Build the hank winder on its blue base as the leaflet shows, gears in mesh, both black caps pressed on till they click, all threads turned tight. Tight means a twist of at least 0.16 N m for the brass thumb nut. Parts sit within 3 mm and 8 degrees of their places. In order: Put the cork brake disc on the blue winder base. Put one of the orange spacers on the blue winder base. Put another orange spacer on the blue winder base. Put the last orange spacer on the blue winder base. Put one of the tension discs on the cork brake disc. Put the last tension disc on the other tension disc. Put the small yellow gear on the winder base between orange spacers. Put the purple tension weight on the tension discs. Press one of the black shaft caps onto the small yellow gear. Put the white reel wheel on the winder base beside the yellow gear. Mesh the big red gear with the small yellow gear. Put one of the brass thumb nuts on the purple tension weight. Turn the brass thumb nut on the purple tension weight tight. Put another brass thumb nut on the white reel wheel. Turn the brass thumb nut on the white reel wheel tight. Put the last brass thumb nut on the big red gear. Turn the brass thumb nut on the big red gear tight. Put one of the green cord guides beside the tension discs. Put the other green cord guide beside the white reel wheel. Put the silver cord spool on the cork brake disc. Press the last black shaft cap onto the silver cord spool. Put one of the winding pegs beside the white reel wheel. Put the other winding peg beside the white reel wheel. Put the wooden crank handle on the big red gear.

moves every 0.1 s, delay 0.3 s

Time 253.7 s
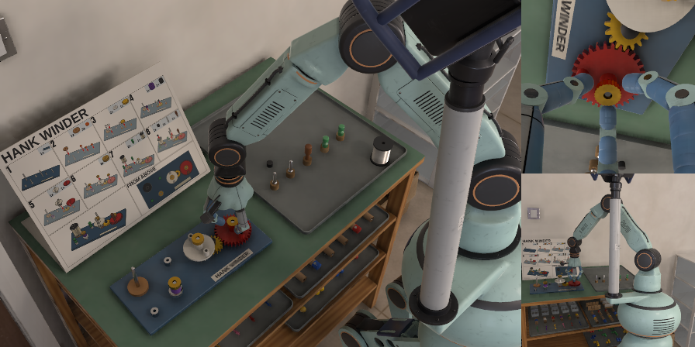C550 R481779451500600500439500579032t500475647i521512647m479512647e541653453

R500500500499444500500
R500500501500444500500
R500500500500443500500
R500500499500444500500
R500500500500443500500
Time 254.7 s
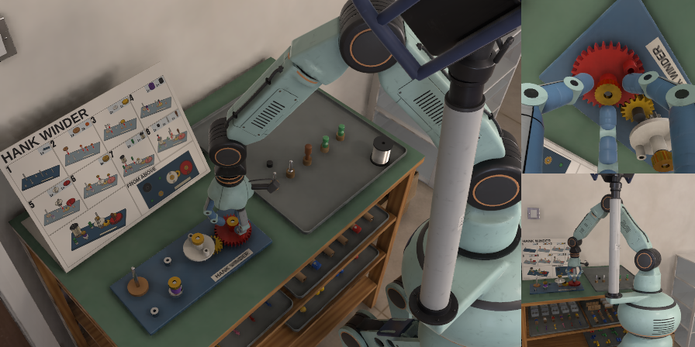C550 R481779451500600500464500407033t500475647i521512647m479512647e541653453

R500500500500494500500
hold
hold
R500500500500502500500t500506500i496497500m504498500
R500500500500504500500
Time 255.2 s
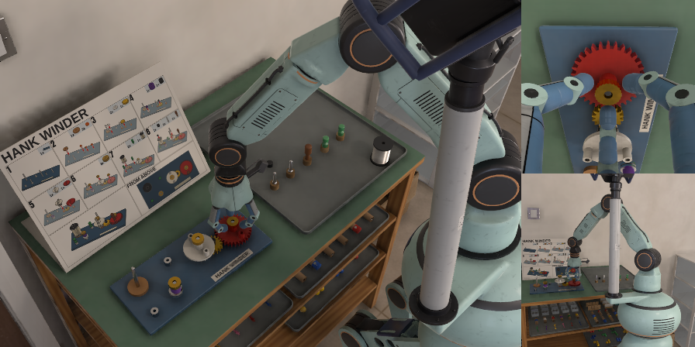C550 R481779451500600500524500403033t500475647i521512647m479512647e541653453

R500500500500505500500t500506500i496497500m504498500
R500500500500509500500t500501500i496498500m504498500
R500500500500527500500i499500500m505497500
R500500500500546500500t500511495i488493494m512493494
R500500500500555500500t500522489i476487485m522486485
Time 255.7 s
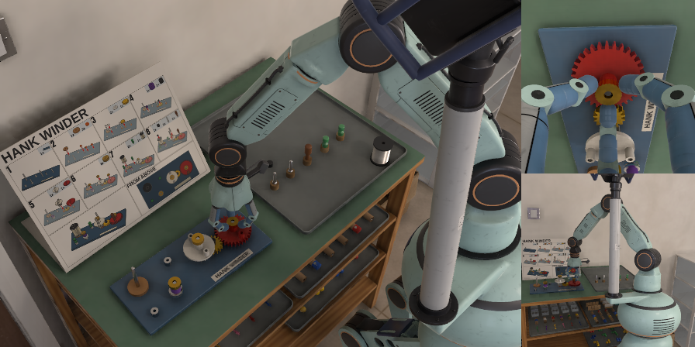C550 R481779451500600500520500402025t500480647i518510647m482510647e541653453

R500500500500556500500t500528484i468482476m530481476
R500500500500557500500i469483477m528481477
R500499500500556500500
R500499500500557500500
R500499500500555500500
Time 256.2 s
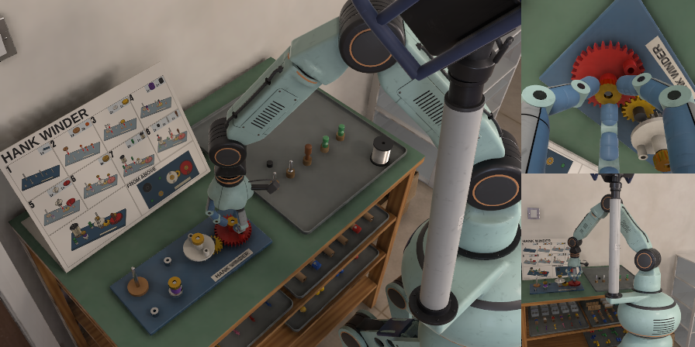C550 R481779451500600500444500417020t500482646i516508646m486510646e541653453

R500499499500546500500
R500499499500536500500
R500499499500530500500
R500499500500529500500
R500499500501529500500i469484478m527480478
